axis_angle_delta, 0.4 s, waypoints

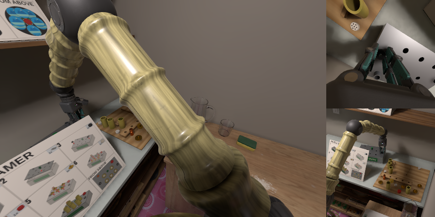R 846 17 113, 0 1 -100, -73 69 1, 23. Base. Camera 121 -53 570, 66 -50 -56, -60 -80 0

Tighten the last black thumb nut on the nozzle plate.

position: 0.2 -0.1 0.2; rotation: -0.27 -0.35 0.89 1.1; gripper: 3.3
base: 0.0 0.0 0.0
